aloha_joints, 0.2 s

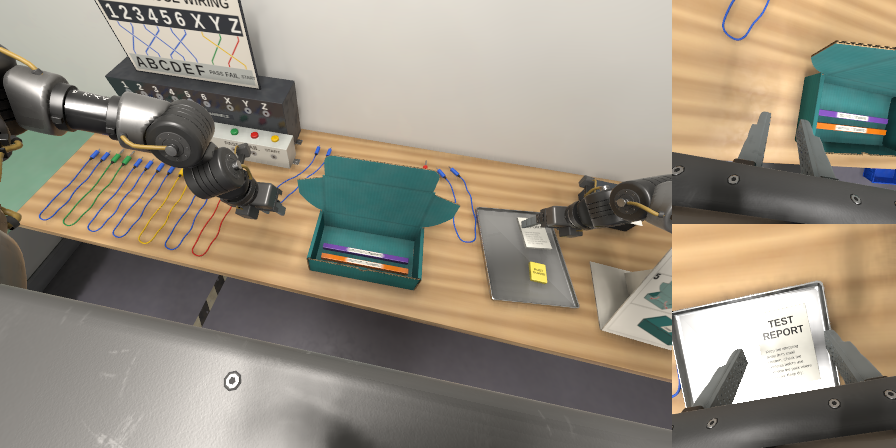R joints 73 44 -111 59 -34 0 -77, 647 -466 55, 37 5 -93, 12 -99 0, 86. L joints 90 46 -116 124 -49 -29 -24, 474 234 179, 34 -21 -92, -7 -98 20, 30. Torso joints 862. Base. Camera 118 13 743, 52 10 -85, 20 -98 0
[1.565, 0.809, -2.016, 2.171, -0.853, -0.513, -0.423, 0.27, 1.269, 0.765, -1.932, 1.033, -0.594, 0.001, -1.338, 0.78, 0.862, 0.000, 0.000, 0.000]

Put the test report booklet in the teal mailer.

[1.565, 0.809, -2.017, 2.171, -0.853, -0.514, -0.423, 0.27, 1.209, 0.725, -1.932, 0.952, -0.543, 0.024, -1.354, 0.78, 0.861, 0.000, 0.000, 0.000]
